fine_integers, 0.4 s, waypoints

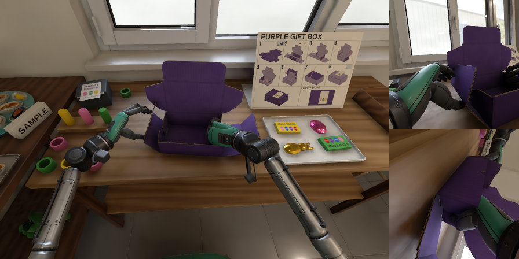R 550 -122 35, 85 -17 -50, 14 99 -9, 0, tips 17 41 123, 22 54 124, 3 51 126, -12 49 121, -28 51 109. L 560 132 74, 42 -73 -54, -75 5 -66, 70, tips 15 -4 125, 21 -89 125, 4 -89 125, -13 -90 122, -28 -92 108. Base. Head -3 40. Camera 151 -5 502, 66 -5 -75, -6 -100 1
54982,-12169,3543,955,20972,-1862,0,1667,4140,12295,2169,5394,12394,344,5095,12561,-1207,4939,12053,-2771,5145,10893,55961,13152,7391,15196,-22263,14760,6986,1466,-411,12471,2065,-8882,12542,431,-8912,12516,-1258,-8955,12181,-2781,-9162,10837,0,0,0,-598,6943

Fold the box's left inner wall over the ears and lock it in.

55173,-12212,2765,927,20763,-1892,0,1963,7616,10211,1942,3486,11404,515,3777,11755,-1180,4623,11886,-2767,5141,10893,56167,11316,8007,14216,-24483,14704,7028,1473,-365,12463,2071,-8896,12542,429,-8932,12518,-1262,-8951,12186,-2789,-9178,10872,6,-2,-2,-600,6942
